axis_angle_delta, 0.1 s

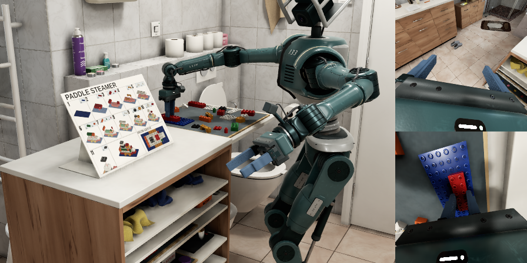R 622 -273 922, 1 0 -100, 51 86 0, 25. L 352 838 1098, 82 33 -47, 23 -94 -25, 110. Base. Camera 407 1852 1506, 4 -95 -30, -100 -4 0

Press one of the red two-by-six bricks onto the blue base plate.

right position: -0.4 -0.1 -3.1; rotation: -0.08 1.00 0.01 1.5; gripper: 0.0
left position: 0.3 -0.1 0.0; rotation: 0.40 0.91 -0.06 0.2
